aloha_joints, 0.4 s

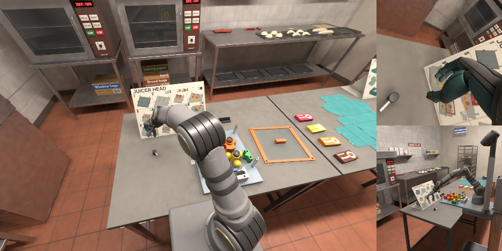R joints -28 33 -8 94 38 22 -46, 546 234 120, 0 0 -100, 80 60 0, 34, tips 12 16 105, 18 62 105, 4 62 105. Torso joints 590. Base. Head -12 47. Camera 18 143 712, 67 -14 -73, -20 -98 0
[-0.488, 0.568, -0.145, 1.638, 0.657, 0.378, -0.805, 0.42, 0.012, 0.016, 0.105, 0.018, 0.062, 0.105, 0.004, 0.062, 0.105, 0.590, 0.000, 0.000, 0.000, -0.202, 0.819]

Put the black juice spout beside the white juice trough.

[-0.231, 0.622, 0.107, 1.592, 0.718, 0.531, -1.269, 0.42, 0.012, 0.016, 0.105, 0.018, 0.062, 0.105, 0.004, 0.062, 0.105, 0.590, 0.000, 0.000, 0.000, -0.202, 0.819]
